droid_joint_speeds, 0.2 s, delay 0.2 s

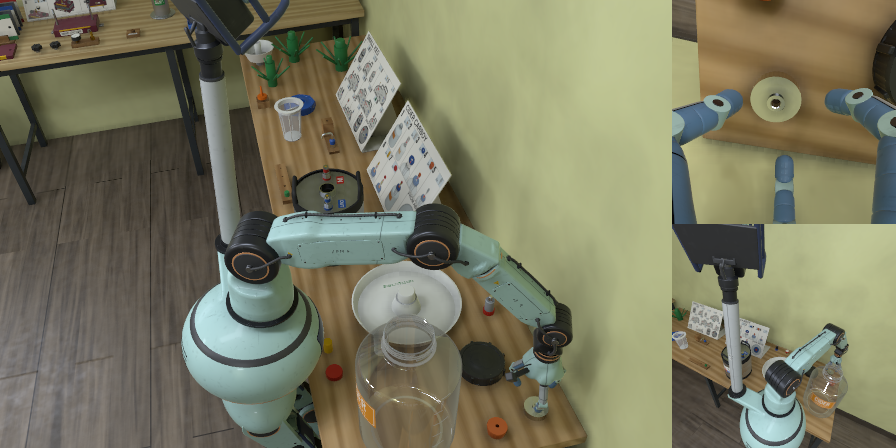R joints 22 69 63 3 44 -96, 578 -239 78, -1 1 -100, 30 95 1, 74, tips 0 -45 146, 39 23 147, -39 23 147. Torso joints 318. Base. Camera 7 -1027 1460, 11 73 -67, 98 -21 -6

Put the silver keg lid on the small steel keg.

[0.00, 0.06, -0.07, 0.00, 0.00, 0.01, 0.48, 0.000, 0.000, 0.000, 0.000, 0.000, 0.000, 0.000, 0.000, 0.000, 0.000, 0.000, 0.000, 0.00]
